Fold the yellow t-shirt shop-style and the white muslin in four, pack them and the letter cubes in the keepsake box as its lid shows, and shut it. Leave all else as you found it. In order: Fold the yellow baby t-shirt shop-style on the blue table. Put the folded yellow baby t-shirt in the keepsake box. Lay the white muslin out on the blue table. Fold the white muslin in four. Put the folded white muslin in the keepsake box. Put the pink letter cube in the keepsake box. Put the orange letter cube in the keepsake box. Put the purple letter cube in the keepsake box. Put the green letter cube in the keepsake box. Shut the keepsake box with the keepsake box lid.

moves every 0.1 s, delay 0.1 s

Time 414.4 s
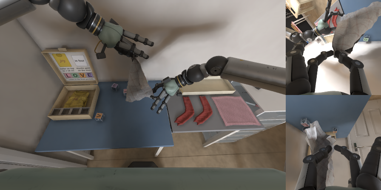C552 R517614338423564499501500400002t500488645i523603629m500508646r477600631e630553290 L495560348569571513435554553000t500512644i523422645m500494645r477411640e387525292 E500552

Rt500505500m500495500
Rt500505500m500495500
Rt500505500m500495500
Rt500507499m500493499
Rt500505498m500493497
Rt500510495i500498502m500485493r500500499
Rt500515493i500494505m500478489r500496503
Rt500516492i500493506m500477488r500494505
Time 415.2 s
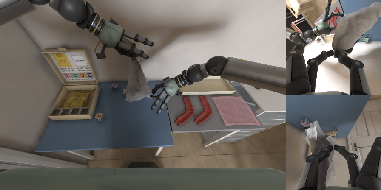C552 R517614338423564499501500400000t500490646i523602630m500507648r477599633e630553290 L495560348569571513435554553000t500512644i523422645m500494645r477411640e387525292 E500552

R502497499500499498500i500493505r500494504 L497500497500499501500
R506493499501498496500i500494505r500496503 L491502494498496503500
R508490499502498494500t500515493i500493505r500497502 L487503492497494504500
R509490499502498492500i500493504r500495503 L486503491497493504500
R508490499502498492500i500494504r500497502 L487503491497494505500
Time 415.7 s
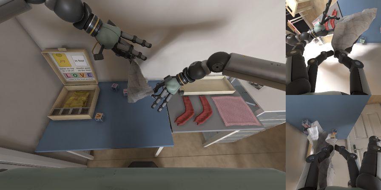C552 R520611339429570499504502400000t500492645i523590639m500506648r477590640e629548290 L490562346565575516428553546000t500512644i523422645m500494645r477411640e384525289 E500552

R508489500502498493500i500495503r500497502 L487504492497494505500
R508490500502498493500i500494503r500497502 L488505492497494505500
R508490500502497492500i500496502r500498501 L489505492496493505500e497494495
R506490499502497492500i500496502 L489506491496493505500
R505490499501498493500i500496502 L489506491497494505500
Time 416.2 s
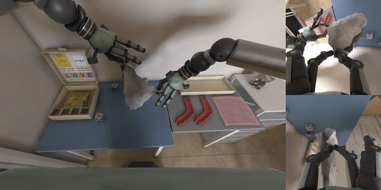C552 R524606339438579499508505400000t500492645i523583643m500506648r477586642e627541292 L484565342557581518420549534000t500512644i523422645m500494645r477411640e383522286 E500552

R504490499501498493500r500498501 L490506491497494504500
R503490499502498493500 L491506491497494504500
R502490500503498493500i500498501r500497501 L491507491498494504500
R501491500503498495500r500498501 L492507490499495503500
R500491499502498496500r500498501e493487504 L493507490499495503500
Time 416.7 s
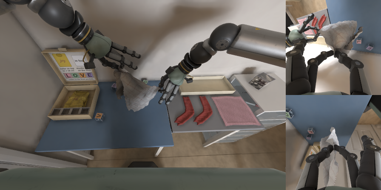C552 R526601339449586500513508401000t500492645i523579645m500506648r477583643e624535294 L479569338548585520413544522000t500512644i523422645m500494645r477411640e382522284 E500552

R501491498502498495500r500497501 L493507490499495503500
R501490499503498495500 L493508490499495503500
R501490500503498496500 L493509491499495503500
R501491500503498496500r500498501 L493509491499496502500
R500491499503498496500r500498501 L494510490499496502500
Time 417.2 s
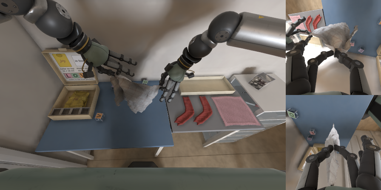C552 R527597340456590503518511402000t500492645i523579645m500506648r477579644e621529296 L474575333541588522409540513000t500512644i523422645m500494645r477411640e380523283 E500552

R500491499502498496500 L494510490499495503500
R500490499502498496500 L494510490499495503500
R500490499503498496500 L495510490499495503500
R500491499503498496500 L495511490499495503500
R501491500503498495500 L495512489499495503500
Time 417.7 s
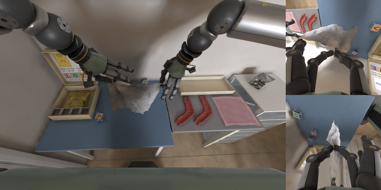C552 R527592340463593505522514403000t500492645i523579645m500506648r477578645e617524297 L472580329535590524407535504000t500512644i523422645m500494645r477411640e379524282 E500552

R501492499502498495500 L496512490499496502500
R500491499502498496500 L496512490498496502500
R500491500503499496500 L497512490499495503500
R500493499502499497500 L498509491499496502500
L500504495
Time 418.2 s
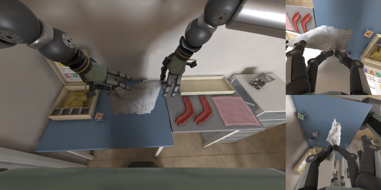C552 R527588340470595509526517405000t500492645i523579645m500506648r477578645e614519298 L469587324529592525405531495000t500512644i523422645m500494645r477411640e379525283 E500552

hold
L500499499
hold
R500499499
hold
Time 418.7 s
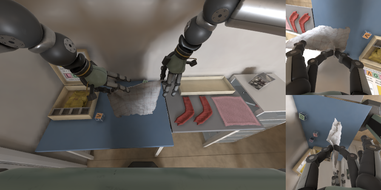C552 R527588340470595508527517405000t500492645i523579645m500506648r477578645e613519298 L469588324529593524405531494000t500512644i523422645m500494645r477411640e379525283 E500552

hold
hold
hold
hold
hold
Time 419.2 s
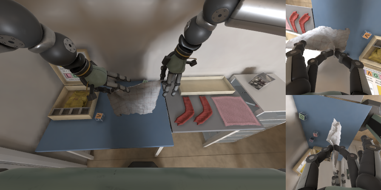C552 R527588340470595508526517405000t500492645i523579645m500506648r477578645e613519298 L469588324529593524405531494000t500512644i523422645m500494645r477411640e379525283 E500552

hold
hold
hold
hold
hold
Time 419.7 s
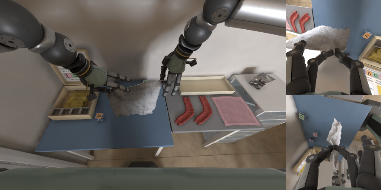C552 R527588340470595508526517405000t500492645i523579645m500506648r477578645e613519298 L469588324529593524405531494000t500512644i523422645m500494645r477411640e379525283 E500552

hold
hold
hold
hold
hold
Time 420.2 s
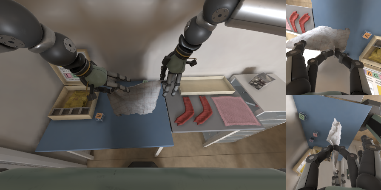C552 R527588340470595508526517405000t500492645i523579645m500506648r477578645e613519298 L469588324529593524405531494000t500512644i523422645m500494645r477411640e379525283 E500552

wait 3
R503500490499500499500 L503500490499500500500e502497500
R505501481498500498500e502492494 L505501481497500500500e502495499
R506502478497500497500e501488493 L506502478496500500500
R506503479496500497500e500491495 L506503479496500500500
R505505481496500498500 L505505481495500500500
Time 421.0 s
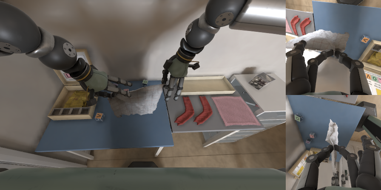C552 R530589331474597504527511404000t500492645i523579645m500506648r477578645e614515295 L471589315529594519405531492000t500512644i523422645m500494645r477411640e380523283 E500552

R504506484496500498500 L505506484495499500500
R504507485496500497500 L505507484496500500500
R504508485496500497500 L504507485496500499500
R504508485496500498500 L503508485495500499500
R503509486496500498500 L503509486495500500500
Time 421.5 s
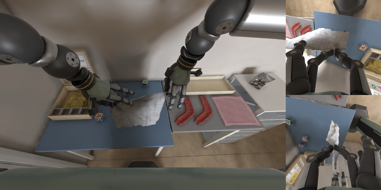C552 R532593324478598497527503404000t500492645i523579645m500506648r477578645e615516295 L474593308529595512405531489000t500512644i523422645m500494645r477411640e380524284 E500552

R503510488496500497500e495497503 L503510489495500500500
R503512490496500497500e492492502 L503512490495500500500
R502515491495500497500e492496504 L502515491495500500500
R502517491495500497500 L502517491495500500500
R502516494496500497500 L502517493495500500500
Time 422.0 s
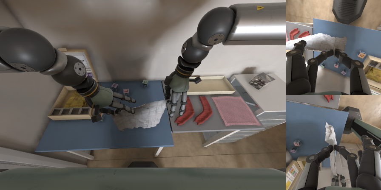C552 R533601319484598489527494404000t500492645i523579645m500506648r477578645e612515297 L475601302529596503405529486000t500512644i523422645m500494645r477411640e381528287 E500552

R501514497496500497500 L501515496495500500500
R500512501497500498500 L500512502496500500500
R498511506498499498500 L498510507497500500500
R497510512498499498500 L496509512497500500500
R495509516498500498500 L495509515
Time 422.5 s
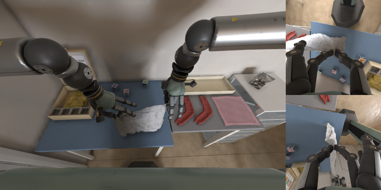C552 R533608321489598483527487405000t500492645i523579645m500506648r477578645e606518302 L474608305529595495405528484000t500512644i523422645m500494645r477411640e382533290 E500552

R495508517498500498500 L495509516498500500500e503501503
R495508517498500498500 L495509517498500500500e504503504
R496508515 L495508516498500501500e502504505
R496509514500500499500 L496508514
R497508513 L497508513500500500500
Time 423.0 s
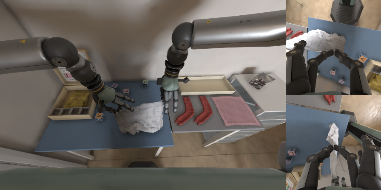C552 R530613330491598480527483405000t500492645i523579645m500506648r477578645e597520308 L472613314529595491405527483000t500512644i523422645m500494645r477411640e384535291 E500552

R497509513 L497509513
R497509513 L496509513
R497509513 L496509513
R496509513 L496509513
R496509513 L496509513
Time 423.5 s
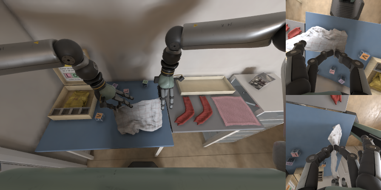C552 R528618338492598480527483405000t500492645i523579645m500506648r477578645e591523311 L469618322529595491405528483000t500512644i523422645m500494645r477411640e384538293 E500552

R497509513 L497509512
R497509513 L497509512
R497509513 L497509513
R497509513 L496509514
R497508513 L496509513
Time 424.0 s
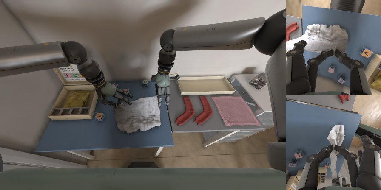C553 R525624346492598480527483405000t500492645i523579645m500506648r477578645e585527314 L467624330529595491405528483000t500512644i523422645m500494645r477411640e386540295 E500552

R497508513501500500500 L497508513501500501500
R497508513502500501500 L497508513502500501500
R497508513 L496508513e506499505
R497508513502500500500 L496508513502500500500e507500505
R497509513502500500500 L497507514
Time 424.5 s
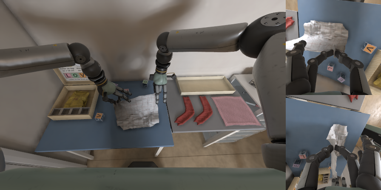C553 R523629355491598482527485405000t500492645i523579645m500506648r477578645e579530317 L465629338529596493405527484000t500512644i523422645m500494645r477411640e388541297 E500552

R497508513 L496508513502500501500
R497508513502500501500 L496509513502500501500
R497508513 L497508513
R497508513502500500500 L497507513502500501500
R497508514502500500500 L497508513
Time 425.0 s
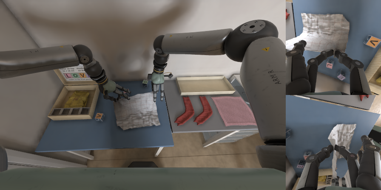C553 R521634363490598485527488404000t500492645i523579645m500506648r477578645e572535318 L463634346528596496405527485000t500512644i523422645m500494645r477411640e391544300 E500552

R497508513502500501500 L497509513502500500500
R497509512503500501500 L496509513503500501500
R497509512504500501500 L496508512504500501500
R498509512505500501500 L497509512505500501500
R498509512505500502500 L497509512505500502500
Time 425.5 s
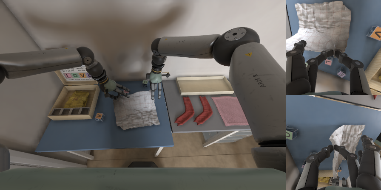C553 R519640370489599490527494404000t500492645i523579645m500506648r477578645e568539319 L461640354527596501405527486000t500512644i523422645m500494645r477411640e393546301 E500552

R497509512505500502500 L497509512505500502500
R498509512505500501500 L497508512505500501500
R499505506 L498505507
R500500501502500501500
L501499498501499501500
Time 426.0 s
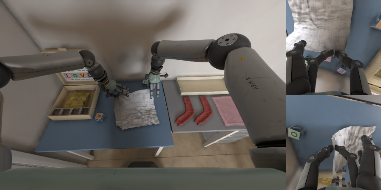C553 R517643375487599497527500404000t500492645i523579645m500506648r477578645e567542319 L459644359525597507404526488000t500512644i523422645m500494645r477411640e394548302 E500552

L501498498
L501498499500500500500
hold
hold
hold
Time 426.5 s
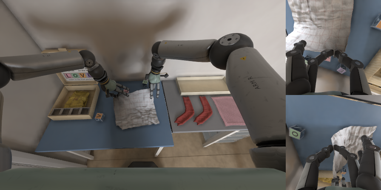C553 R517643376487599497527501404000t500492645i523579645m500506648r477578645e567542320 L459643359525597507404525488000t500512644i523422645m500494645r477411640e394548302 E500552

hold
R502499498 L501499498
R503499498 L502499498
R502499498
hold
hold
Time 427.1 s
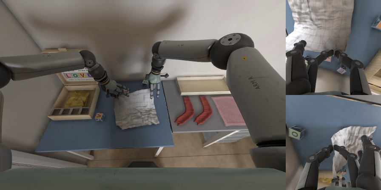C553 R518643375487599497527501404000t500492645i523579645m500506648r477578645e568542320 L459643359525597507404525488000t500512644i523422645m500494645r477411640e394548302 E500552

hold
hold
R499502506502500502500 L498501506504500500500
R497505514505500504500 L495504514507500500500
R496507518506500505500 L494506518507500500500
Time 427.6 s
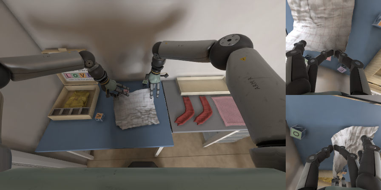C553 R516644379484599500527505404000t500492645i523579645m500506648r477578645e568544320 L458644362525596512404526489000t500512644i523422645m500494645r477411640e393549302 E500552

R497506518506500505500 L495506518507501500500e502503502
R497506517507500504500 L495506517508501500500e501502501
R497506516507500504500 L495505517508500500500
R496505517507500504500 L495505516508500501500
R496506517507500504500 L495506516508500502500
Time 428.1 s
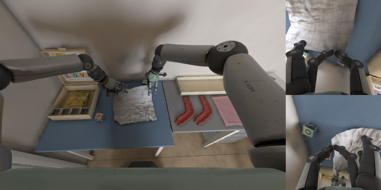C553 R513648390475596513526520406000t500492645i523579645m500506648r477578645e568548320 L455648374524593527404527494000t500512644i523422645m500494645r477411640e393550301 E500552

R496506517508500503500 L495506517508500502500
R496507516508500502500 L495507517508500502500
R496506517508500502500 L496507517508500502500
R496506515508500502500 L496505516508500502500
R498503509 L497503509
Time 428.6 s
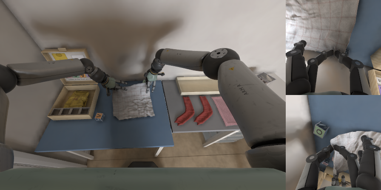C553 R511652400472593525525532409000t500493645i523579645m500506648r477578645e567554320 L452652383521590538403524497000t500512644i523422645m500494645r477411640e394554302 E500552

hold
R502498499
hold
hold
hold
R504494491500502498500 L503494494501500502500
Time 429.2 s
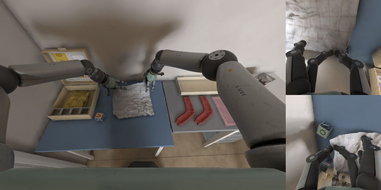C553 R511652401471592526525534409000t500493645i523579645m500506648r477578645e566554320 L452652384521589540403524498000t500512644i523422645m500494645r477411640e394554302 E500552

R506490483499503496500 L505489488502501504500
R506489479498503496500 L505489485502501504500
R506492479497503496500 L505493484502501504500
R505495479497503497500 L504496483503501503500e496496498
R505497479497502498500 L503498482504501502500e494496496
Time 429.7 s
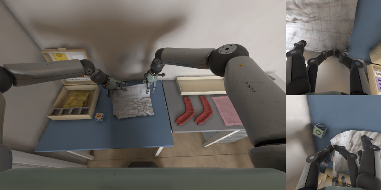C553 R513648391479595524522529407000t500493645i523579645m500506648r477578645e572548320 L454648377516589543402518500000t500512644i523422645m500494645r477411640e392551300 E500552

R505499478496502499500 L503498481504501501500e492499494
R505498478496502499500 L504498479504502501500
R504498478496501499500 L503499479504502501500
R504499478497501500500 L503500480504501501500
R505501478497501500500 L503501481504501501500
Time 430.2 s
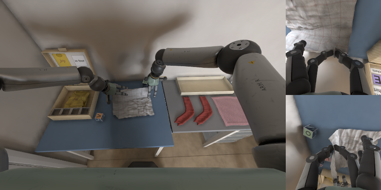C553 R515648380482596519520523405000t500493645i523579645m500506648r477578645e578546319 L456648368516586549401516504000t500512644i523422645m500494645r477411640e386552296 E500552

R505502479498501500500 L504503481503502501500
R504505479499501500500 L503505481503502500500
R504508479499501500500 L504507482503501500500
R504510479498501500500 L503510482503501501500
R504510480498502500500e504504499 L503511482503501501500
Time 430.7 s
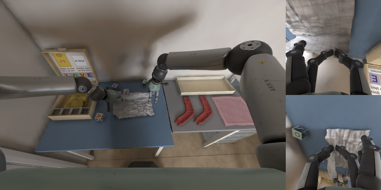C553 R517651369482597517518520404000t500492645i523579645m500506648r477578645e584547318 L457651358516583554401515507000t500512644i523422645m500494645r477411640e383556292 E500552

R504511482e502503499 L503511483503501500500e499507497
R504511482499501499500e504505500 L503511484503501500500
R504512483e504507500 L503512485503501501500
R503513484498501500500 L503514484502501501500
R503515484 L502515486502501500500
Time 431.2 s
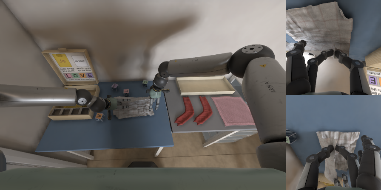C552 R519658360483598515516517403000t500492645i523579645m500506648r477578645e586550317 L459658350516580558401513509000t500512644i523422645m500494645r477411640e382560291 E500552

R503515486499501500500 L501515487502501500500
R503517486 L502517487502501500500
R503516487499500500500 L502516488502501500500e500517495
R502509492499500500500 L501510493502500501500
hold
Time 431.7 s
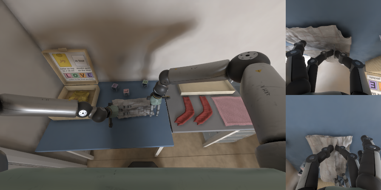C552 R519667353484598512515515402000t500492645i523579645m500506648r477578645e587555317 L459667344517578560401512511000t500512644i523422645m500494645r477411640e381567288 E500552

hold
hold
R502503495499501500500 L501503495500501500500
R502506490498501500500 L502507491501502500500e498511494
R503507488498501500500 L502509489e497514492
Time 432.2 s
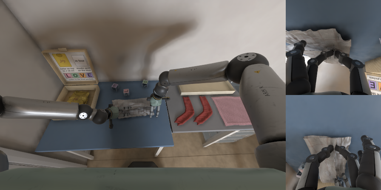C553 R520668352484598511514513402000t500492645i523579645m500506648r477578645e587556317 L460668343517578560401512512000t500512644i523422645m500494645r477411640e381569287 E500552

R503507488499501499500 L501509489502501500500e498511494
R502508488499501499500 L502508490502502500500e500509496
R502507488498502500500 L501508491
R502504493 L501505494501501500500
hold
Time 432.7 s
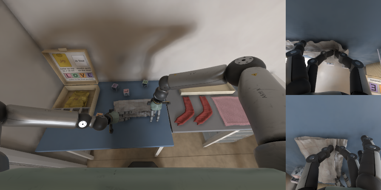C552 R521673346485599508512510401000t500492645i523579645m500506648r477578645e588558317 L461673338518576562402512515000t500512644i523422645m500494645r477411640e380574285 E500552

R501499499
hold
L500499499
Rt500513494m500478489
Rt500508496i500506497m500485492r500506497 Lt500495498i500493497m500508496r500497497
Rt500497498i500517490m500500496r500516491 Lt500502500i500484491m500497500r500494495
Rt500490499i500517490m500509498r500519489 Lt500506501i500481489m500490502r500488490
